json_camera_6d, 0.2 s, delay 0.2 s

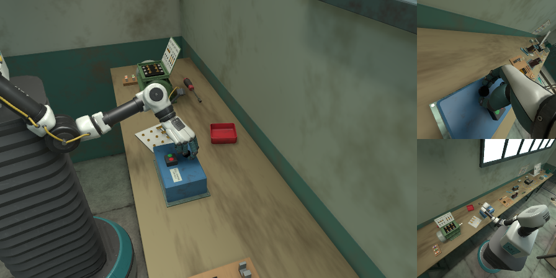R -77 47 1020, 1 79 61, 78 37 -50, 31, tips 15 24 124, 23 70 126, 7 70 126, -10 40 66, -22 39 59. Base. Camera 747, -1 -80 -60
{"arm": {"position": [-0.077, 0.047, 1.020], "rotation": [0.621, -0.487, 0.614, 0.784, 0.372, -0.498], "gripper": 0.031, "thumb": [0.015, 0.024, 0.124], "index": [0.023, 0.070, 0.126], "middle": [0.007, 0.070, 0.126], "ring": [-0.010, 0.040, 0.066], "little": [-0.022, 0.039, 0.059]}, "base": [0.000, 0.000, 0.000]}

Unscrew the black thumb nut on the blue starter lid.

{"arm": {"position": [-0.077, 0.047, 1.021], "rotation": [1.000, -0.012, 0.000, 0.007, 0.605, -0.796], "gripper": 0.031, "thumb": [0.015, 0.024, 0.124], "index": [0.023, 0.070, 0.126], "middle": [0.007, 0.070, 0.126], "ring": [-0.010, 0.040, 0.066], "little": [-0.021, 0.039, 0.058]}, "base": [0.000, 0.000, 0.000]}
